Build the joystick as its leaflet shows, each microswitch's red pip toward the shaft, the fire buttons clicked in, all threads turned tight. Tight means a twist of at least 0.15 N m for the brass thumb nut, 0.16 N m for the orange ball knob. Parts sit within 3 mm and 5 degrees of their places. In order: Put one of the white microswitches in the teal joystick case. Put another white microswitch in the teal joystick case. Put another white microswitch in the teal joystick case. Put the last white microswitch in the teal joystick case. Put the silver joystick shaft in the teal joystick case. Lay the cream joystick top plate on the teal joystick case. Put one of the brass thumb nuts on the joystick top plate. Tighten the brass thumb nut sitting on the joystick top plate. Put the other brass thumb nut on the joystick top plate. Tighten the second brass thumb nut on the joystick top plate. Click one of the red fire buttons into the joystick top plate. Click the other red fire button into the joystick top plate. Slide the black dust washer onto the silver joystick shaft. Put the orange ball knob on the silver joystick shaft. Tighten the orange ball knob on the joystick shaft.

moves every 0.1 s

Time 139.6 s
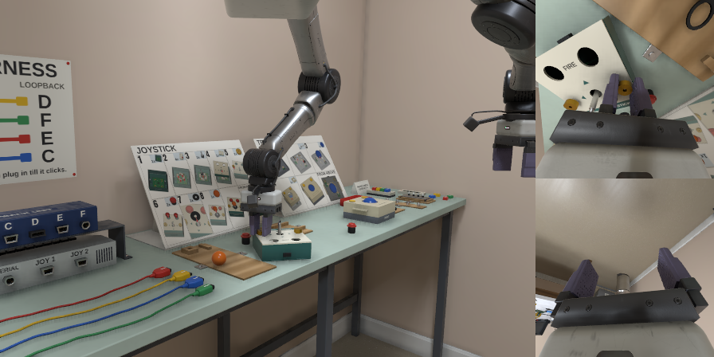C509 R635532485500600500496500600094e592461420 L497579525499600500407500537021e538481574

hold
L501501500500501500510
hold
hold
hold
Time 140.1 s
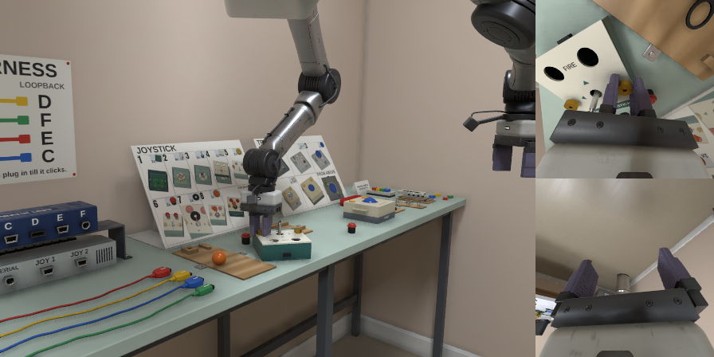C509 R635532485500600500496500600094e592461420 L497579525499600500407500538023e538481574

hold
hold
hold
hold
L499496500500499500500
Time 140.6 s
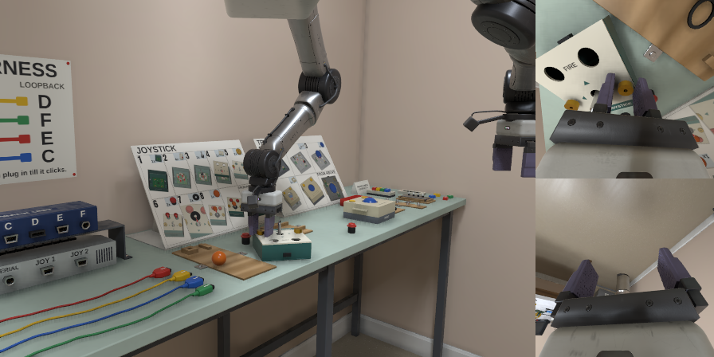C509 R635532485500600500496500600094e592461420 L497579525500600500407500538031e538481574

L498491501500497500505
L496484507500491500500
L493479513500483500500
L487482522500471500500e469479531
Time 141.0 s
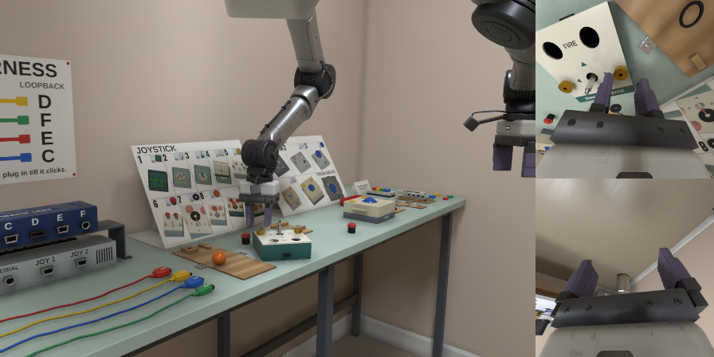C509 R635532485500600500496500600094e592461420 L495572528499600500402500521036e535477579

L484489528500462499500e454477534
L482501532501458499500e454480528
L483511531501459500500
L487518525500466500500
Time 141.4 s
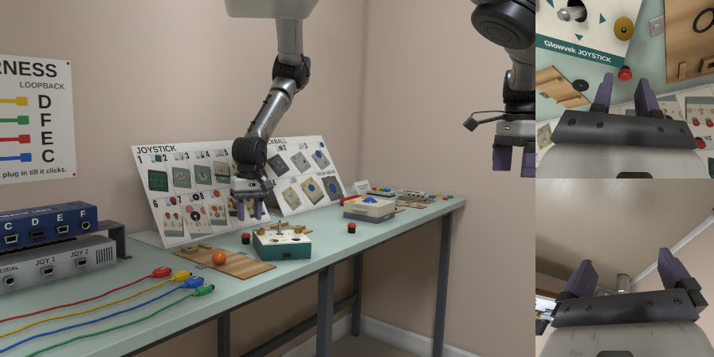C509 R635532485500600500496500600094e592461420 L488574541500600501407500464036e518470590

L490519519500475500500
L494515510500485499500
L498509504500493499500
L500504501
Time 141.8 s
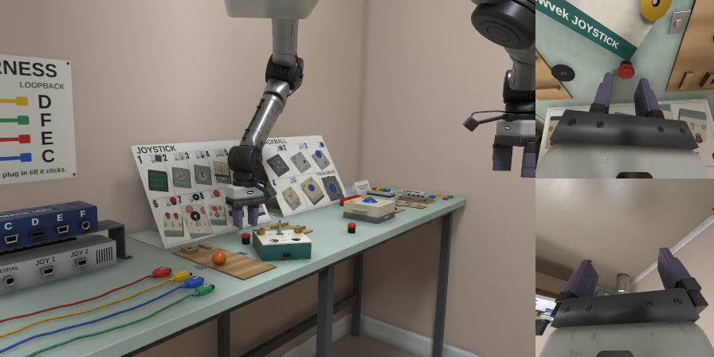C509 R635532484500600500496500600094e592461420 L486579545501600500416501447036e513470590

hold
hold
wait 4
L500503499
L501506498500500501500
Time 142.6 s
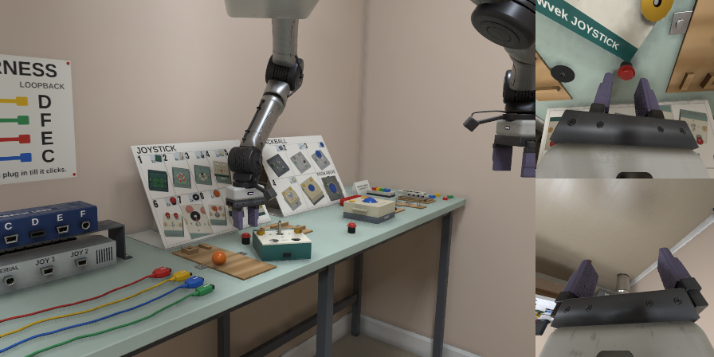C509 R635532485500600500496500600094e592461420 L486580545500600500415501447036e513471590

L501510496499500501500
L501512497499500500478
L500511498
L500508499
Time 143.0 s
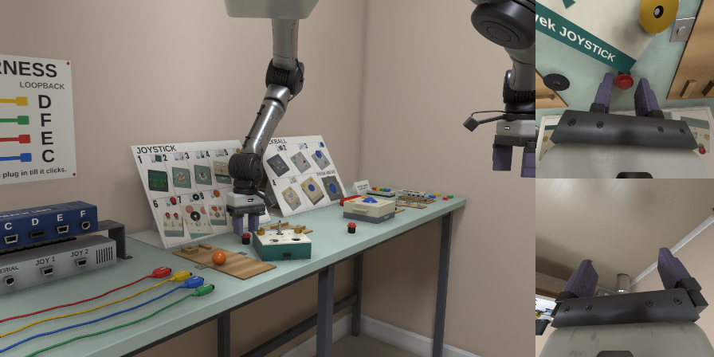C509 R635532485500600500496500600094e592461420 L486584543500600499415500447036e513474587

hold
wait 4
L500500500500500500493
hold
hold
